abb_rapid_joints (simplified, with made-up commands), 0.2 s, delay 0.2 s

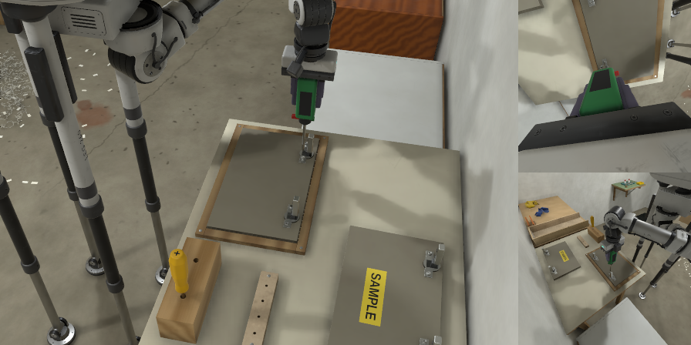R joints -61 105 71 119 67 98 27, 630 -10 203, 0 0 -100, -100 -2 0, 42. Torso joints 638. Base. Camera 757 -1049 999, -16 70 -70, 98 22 0
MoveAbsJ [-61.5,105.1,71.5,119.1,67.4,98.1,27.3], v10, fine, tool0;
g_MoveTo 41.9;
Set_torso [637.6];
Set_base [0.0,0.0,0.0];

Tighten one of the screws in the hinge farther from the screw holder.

MoveAbsJ [-61.5,104.6,72.2,119.4,68.2,97.6,27.4], v20, fine, tool0;
g_MoveTo 32.1;
Set_base [0.1,-0.1,0.0];
